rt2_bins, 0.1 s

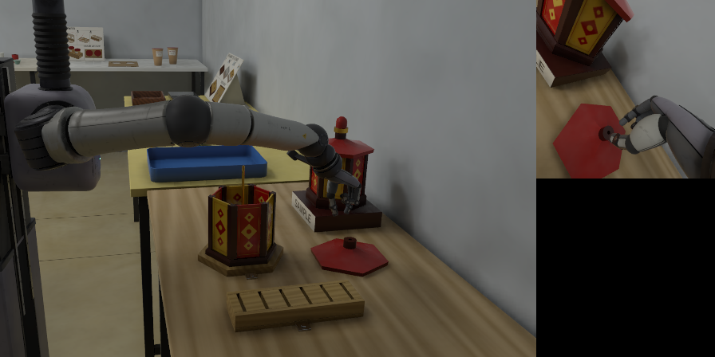R 673 -77 119, 0 1 -100, 95 30 0, 9, tips 13 24 105, 13 55 105, 6 36 62, -8 34 55. Base. Camera 343 -1185 564, 13 94 -31, 99 -13 4

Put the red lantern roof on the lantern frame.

0 129 128 121 128 128 128 226 128 128 128 128 128 128 128 128 128 128 128 128 128 128 128
